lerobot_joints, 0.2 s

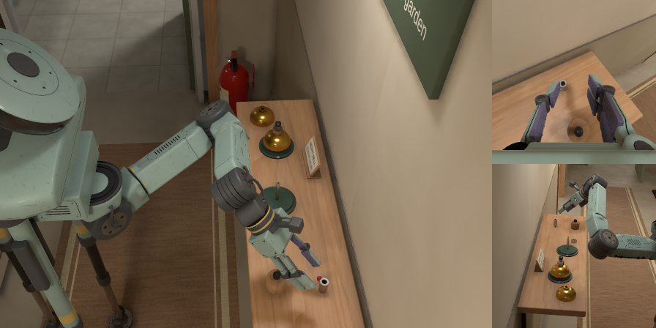R joints -38 103 58 121 100 86 -57, 693 -228 96, 62 -34 -71, -48 -88 0, 48. Torso joints 481. Camera 522 -790 1049, 5 67 -74, 100 -6 1
{"j1.pos": -38.1, "j2.pos": 102.7, "j3.pos": 58.3, "j4.pos": 120.8, "j5.pos": 100.1, "j6.pos": 85.6, "j7.pos": -57.2, "grip.pos": 40, "t1.pos": 481.2}

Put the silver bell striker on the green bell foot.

{"j1.pos": -41.6, "j2.pos": 98.8, "j3.pos": 60.8, "j4.pos": 124.0, "j5.pos": 108.4, "j6.pos": 80.5, "j7.pos": -56.9, "grip.pos": 40, "t1.pos": 481.3}
